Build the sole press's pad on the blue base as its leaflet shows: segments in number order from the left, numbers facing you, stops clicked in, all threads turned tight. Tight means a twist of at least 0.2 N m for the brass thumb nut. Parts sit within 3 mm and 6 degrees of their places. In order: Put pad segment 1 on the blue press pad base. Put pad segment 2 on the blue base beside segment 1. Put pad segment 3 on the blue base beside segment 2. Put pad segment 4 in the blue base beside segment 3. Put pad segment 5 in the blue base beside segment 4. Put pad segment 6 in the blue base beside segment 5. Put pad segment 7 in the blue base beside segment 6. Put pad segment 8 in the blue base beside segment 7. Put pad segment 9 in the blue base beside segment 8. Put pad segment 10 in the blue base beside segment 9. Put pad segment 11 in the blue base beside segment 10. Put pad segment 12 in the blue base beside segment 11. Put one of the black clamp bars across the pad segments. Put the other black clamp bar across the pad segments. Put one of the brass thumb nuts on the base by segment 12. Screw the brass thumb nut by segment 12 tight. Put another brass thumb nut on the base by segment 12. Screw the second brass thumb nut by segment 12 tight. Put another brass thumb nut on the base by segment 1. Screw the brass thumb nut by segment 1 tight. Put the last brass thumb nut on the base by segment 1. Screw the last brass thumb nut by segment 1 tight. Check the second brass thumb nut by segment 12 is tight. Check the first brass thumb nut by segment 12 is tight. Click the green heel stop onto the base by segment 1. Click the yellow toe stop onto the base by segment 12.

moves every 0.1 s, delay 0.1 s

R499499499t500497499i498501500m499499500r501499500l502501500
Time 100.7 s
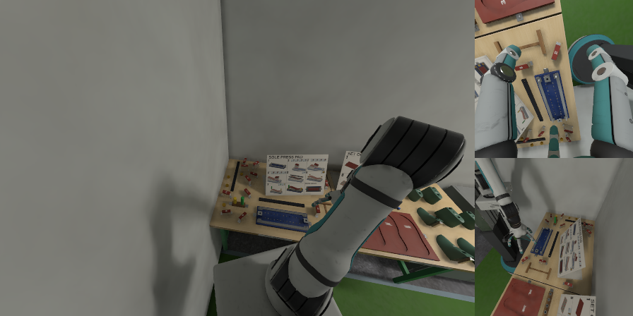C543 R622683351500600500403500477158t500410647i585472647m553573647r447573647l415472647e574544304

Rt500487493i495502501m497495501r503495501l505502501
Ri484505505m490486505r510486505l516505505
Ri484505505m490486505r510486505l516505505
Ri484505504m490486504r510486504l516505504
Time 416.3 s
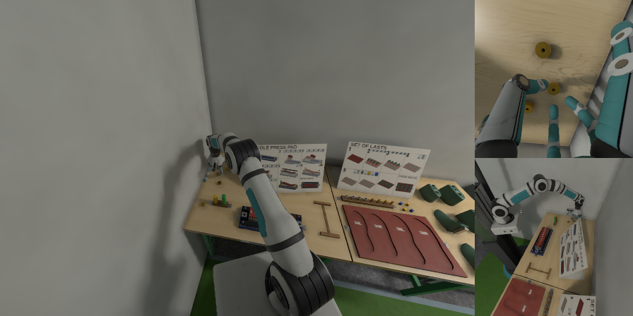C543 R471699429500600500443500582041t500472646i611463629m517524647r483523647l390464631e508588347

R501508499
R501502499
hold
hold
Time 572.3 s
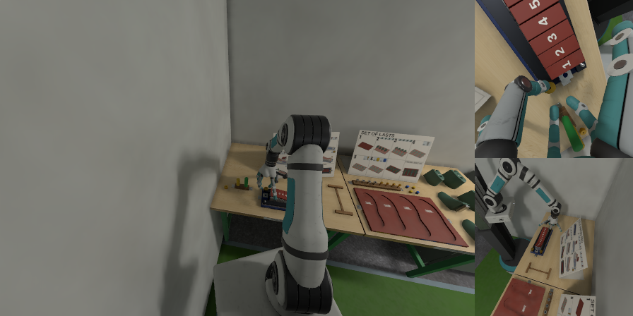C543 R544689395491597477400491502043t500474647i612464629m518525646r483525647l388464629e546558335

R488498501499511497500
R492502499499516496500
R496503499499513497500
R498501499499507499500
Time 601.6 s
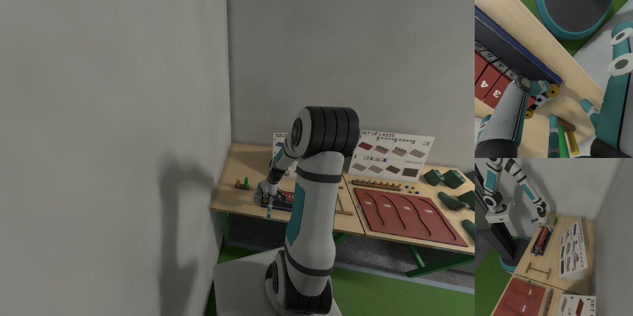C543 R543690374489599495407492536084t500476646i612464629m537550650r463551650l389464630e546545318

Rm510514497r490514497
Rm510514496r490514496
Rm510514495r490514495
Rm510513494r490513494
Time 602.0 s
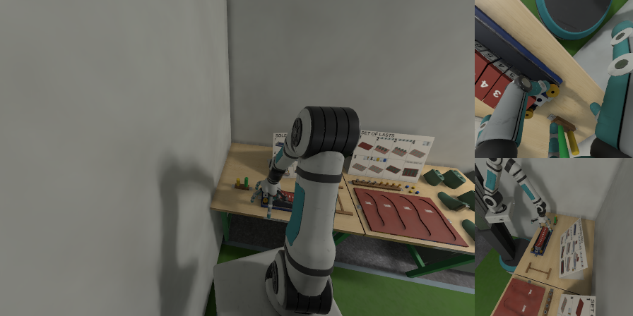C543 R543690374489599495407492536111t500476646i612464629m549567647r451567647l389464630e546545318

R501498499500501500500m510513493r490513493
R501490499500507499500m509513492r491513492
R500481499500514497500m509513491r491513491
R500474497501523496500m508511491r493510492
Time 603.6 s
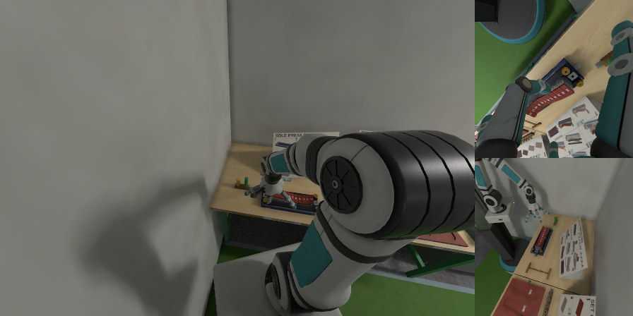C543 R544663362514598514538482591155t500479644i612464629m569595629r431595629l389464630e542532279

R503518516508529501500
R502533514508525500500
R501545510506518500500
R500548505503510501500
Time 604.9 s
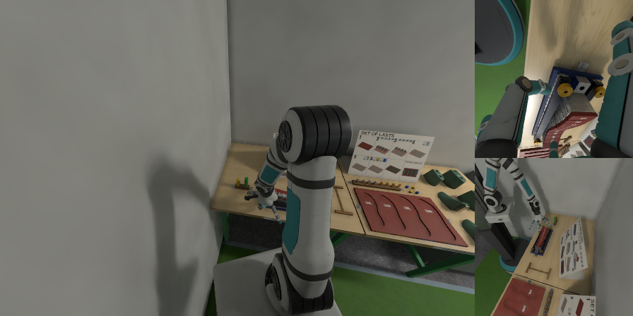C543 R545694369521596518572472564154t500480643i612464629m569595629r431595629l389464630e538542313

R504497523
R499497522
R494498518t500504498
R494499520t500513494
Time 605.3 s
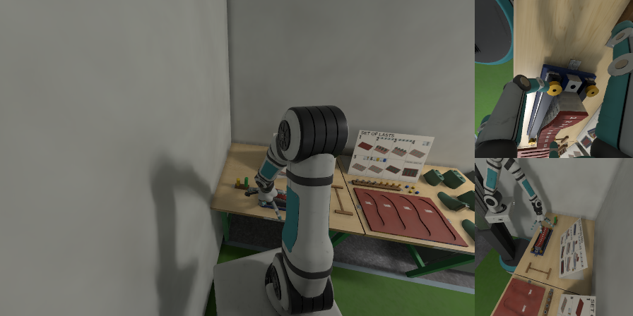C543 R546693375521596517572473564158t500473646i612464629m569595629r431595629l389464630e538543316

R496500517t500519492
R490500500t500522490
R486499480t500517490
R501498470t500499500
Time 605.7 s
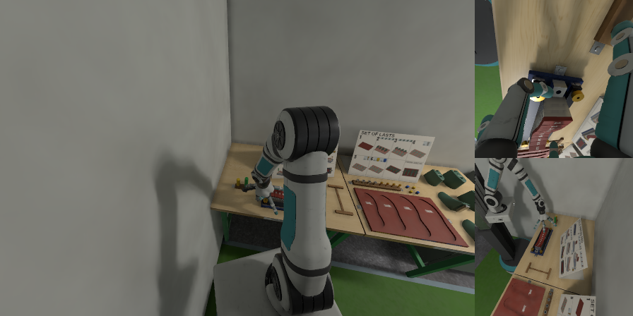C543 R542693379521596518572473564148t500489639i612464629m569595629r431595629l389464630e536544317

R520499473t500489506
R521500495t500486508
R510500516t500490506
R499500521t500494503
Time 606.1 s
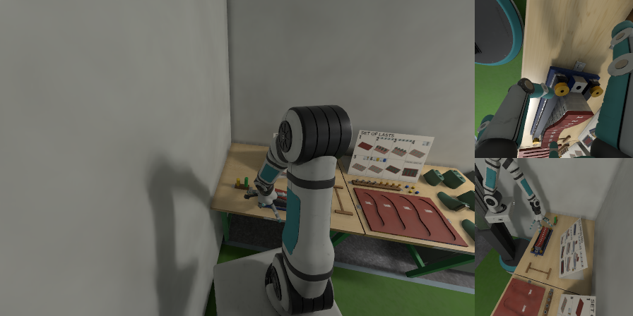C543 R545693371520596519572472564151t500484641i612464629m569595629r431595629l389464630e538542314

R493499520
R493500520t500510495
R495500517t500515493
R490499500t500518492
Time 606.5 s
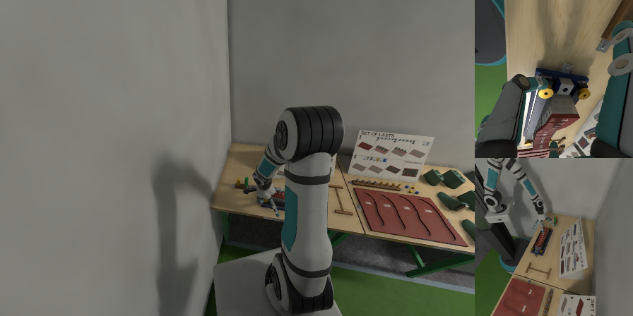C543 R544693378520596518572473564158t500472647i612464629m569595629r431595629l389464630e537544318

R486499481t500516491
R501499471t500503498
R520499474t500493503
R521499495t500489506
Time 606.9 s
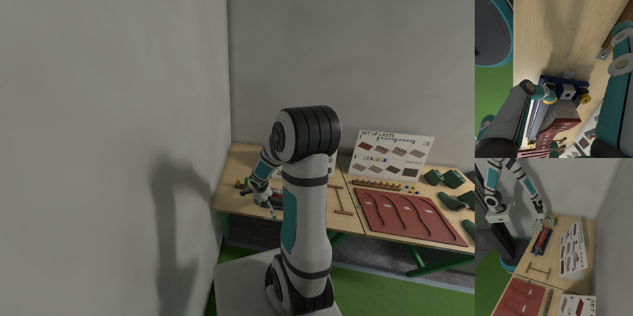C543 R541693373521596518572472564147t500491637i612464629m569595629r431595629l389464630e536543315

R510500516t500491505
R499500520t500495503
R493499519
R493500521t500510496
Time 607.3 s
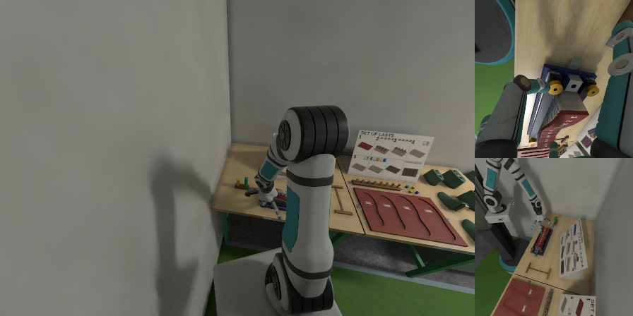C543 R546693374521596518572473564158t500474645i612464629m569595629r431595629l389464630e538543316

R495500518t500517492
R490500500t500520491
R486499481t500516491
R501498472t500501499
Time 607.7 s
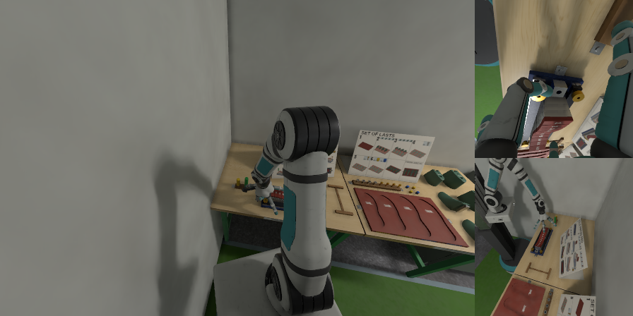C543 R542693379521596518572473564150t500487640i612464629m569595629r431595629l389464630e536544317

R520499473t500491504
R521500494t500488507
R510500516t500491505
R499500521t500495503
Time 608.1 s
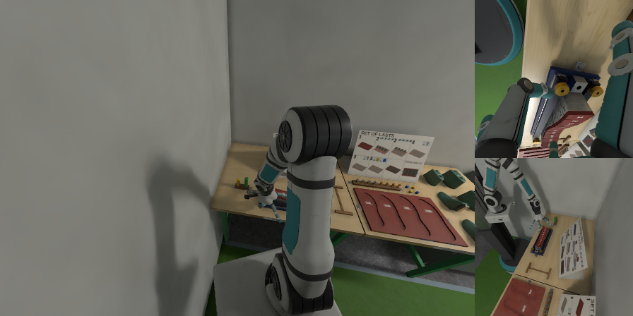C543 R545693371520596519572472564151t500484641i612464629m569595629r431595629l389464630e538542314

R493499520
R493500521t500509495
R495500518t500515493
R490500500t500519491
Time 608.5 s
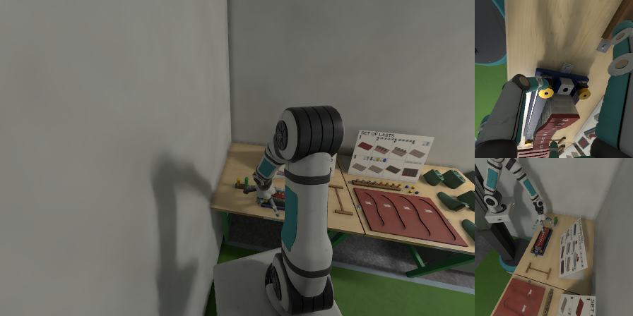C543 R544693378520596518572473564158t500472646i612464629m569595629r431595629l389464630e537544318

R486499481t500517491
R501498471t500502499
R520499473t500492504
R520500495t500488507
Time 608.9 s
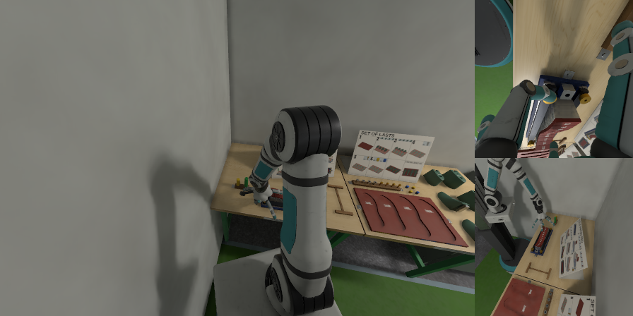C543 R541693373521596518572472564146t500492637i612464629m569595629r431595629l389464630e536543315

R510500516t500491505
R500500521t500495503
R494499519
R493500521t500510495
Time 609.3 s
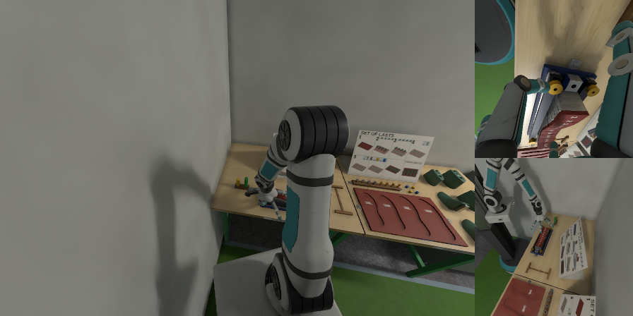C543 R546693374521596517572473564158t500474646i612464629m569595629r431595629l389464630e538543316

R494500518t500516493
R490500501t500519491
R486499481t500516491
R501498471t500502498
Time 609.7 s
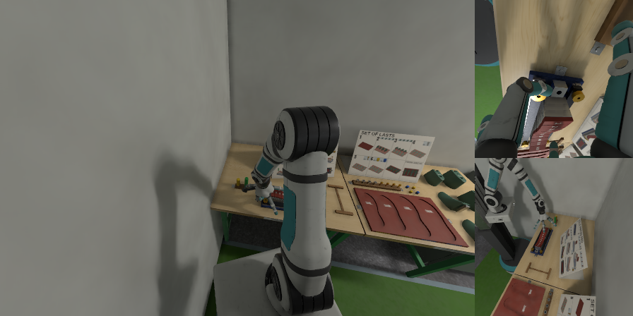C543 R542693379521596518572473564150t500486641i612464629m569595629r431595629l389464630e536544317

R520499473t500493504
R520500495t500489506
R510500516t500491505
R500500521t500494503
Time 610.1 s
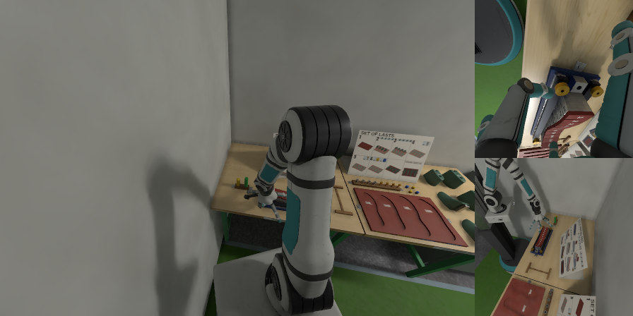C543 R545693371520596519572472564151t500484641i612464629m569595629r431595629l389464630e538542314

R493499520t500499501
R493501521t500509496
R495500518t500517492
R490500500t500520491
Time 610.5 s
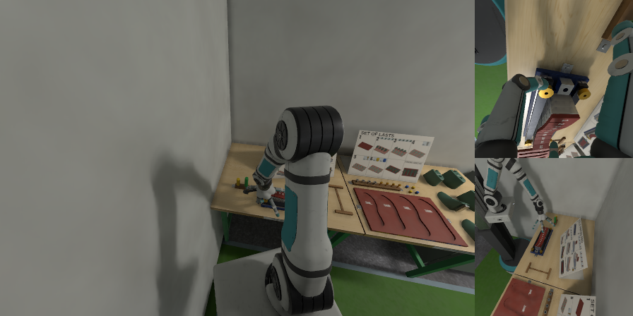C543 R544693378520596518572473564158t500472646i612464629m569595629r431595629l389464630e537544318

R486499481t500518490
R501499472t500501499
R519501472t500491505
R518501483t500487507
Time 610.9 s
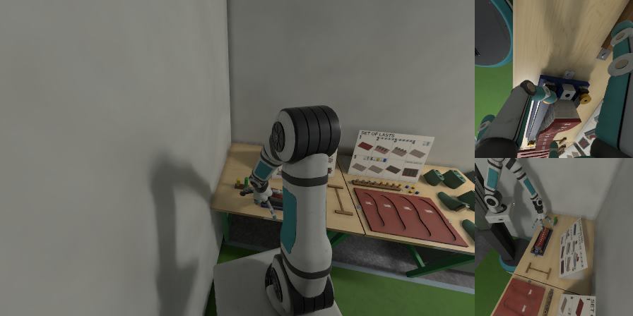C543 R541693373521596518572472564145t500493636i612464629m569595629r431595629l389464630e536543315

R508500494t500491505
Rt500495503
Rt500497502
hold
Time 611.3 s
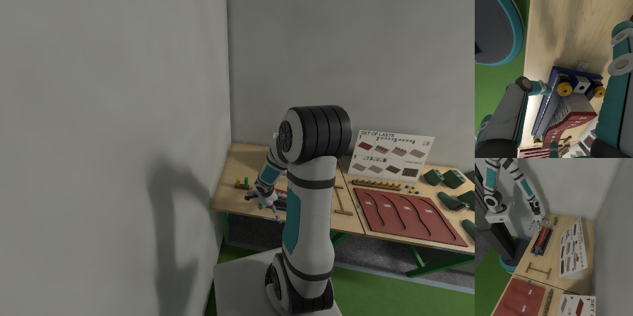C543 R545694369521596518572472564154t500480643i612464629m569595629r431595629l389464630e538542313

hold
Rt500501500
hold
Rt500501499
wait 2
R503498511
R504498522
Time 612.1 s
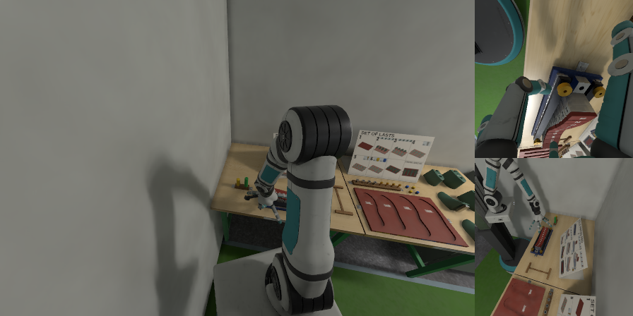C543 R545694369521596518572472564154t500480643i612464629m569595629r431595629l389464630e538542313

R499499521
R494499518t500504498
R493499520t500512494
R495500517t500517492
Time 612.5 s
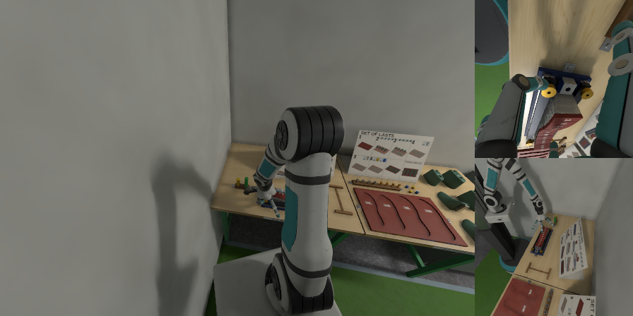C543 R544693377520596518572473564158t500472646i612464629m569595629r431595629l389464630e538544317

R491500500t500520491
R487499481t500516491
R501498471t500500499
R520499473t500490505
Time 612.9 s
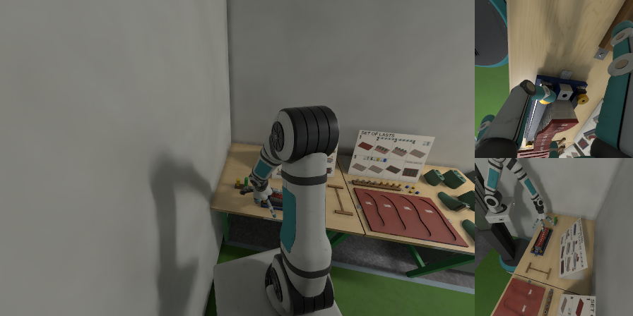C543 R540693375521596518572472564145t500494636i612464629m569595629r431595629l389464630e535544316

R520500494t500487508
R510500516t500491506
R500500521t500495504
R493499519t500499500
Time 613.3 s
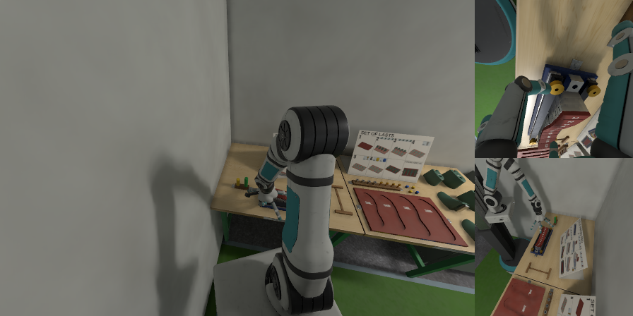C543 R546693374521596518572473564157t500476645i612464629m569595629r431595629l389464630e538543316

R493499521t500509495
R495500518t500514494
R490500500t500518492
R486499481t500516491
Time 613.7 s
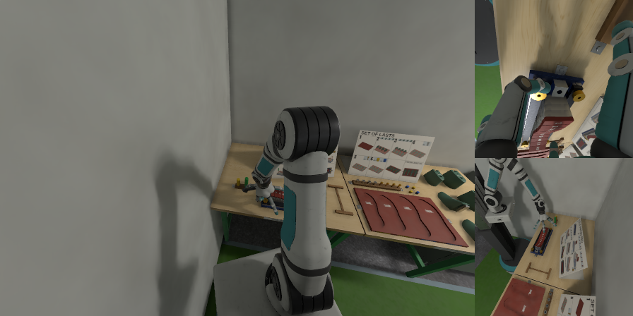C543 R543694380521596518572473564153t500481643i612464629m569595629r431595629l389464630e537545318

R501498471t500504497
R520499473t500494503
R520500495t500490506
R510500516t500491505
